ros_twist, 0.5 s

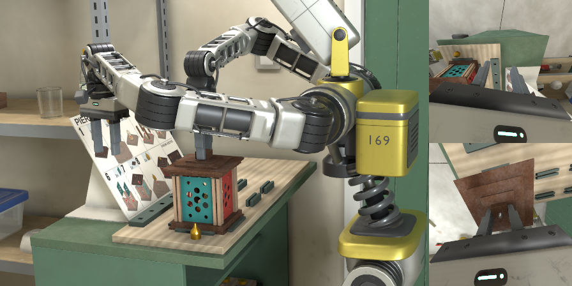R 341 96 1044, -1 0 -100, 5 -100 0, 31. L 521 234 1075, 0 0 -100, 98 -22 0, 45. Base. Camera -365 1546 1440, 41 -88 -23, -91 -42 -4

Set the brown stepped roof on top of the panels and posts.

right_twist: {linear: {x: 0.001, y: -0.001, z: -0.020}, angular: {x: 0.00, y: 0.00, z: 0.00}}
right_gripper: {position: 0.021}
left_twist: {linear: {x: 0.000, y: 0.000, z: 0.000}, angular: {x: 0.00, y: 0.00, z: 0.00}}
left_gripper: {position: 0.045}
cmd_vel: {linear: {x: 0.000, y: 0.000}, angular: {z: 0.000}}
